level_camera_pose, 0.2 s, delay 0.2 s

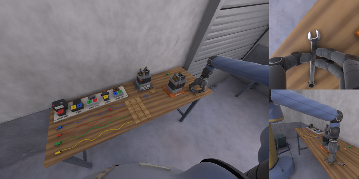R 626 798 696, 0 100 0, -90 1 43, 7, tips 0 -17 158, 15 13 160, -15 13 160. Base. Head -4 47. Camera 800, 0 74 67, 100 1 0
R657699424500600500410501543007t500500500i500500500m500500500 B500500500 E500500

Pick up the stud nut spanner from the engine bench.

R657693420500600500410501543000t500502499i500497499m500498499 E501500
